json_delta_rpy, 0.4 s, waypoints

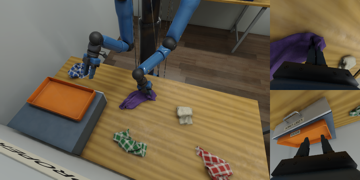R 339 -487 256, 43 -44 -79, 72 69 0, 40. L 405 -108 31, 12 34 -93, 31 88 36, 8. Base. Camera 900 -262 885, -54 5 -84, 16 99 -4

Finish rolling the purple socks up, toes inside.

{"right": {"position": {"x": 0.0, "y": 0.2, "z": 0.1}}, "left": {"position": {"x": -3.0, "y": -8.3, "z": 4.7}, "rotation": {"roll": -4.9, "pitch": 1.6, "yaw": -0.1}, "grip": 0.49}, "base": {"forward": 0.0, "left": -0.2, "turn_left": 0.0}}
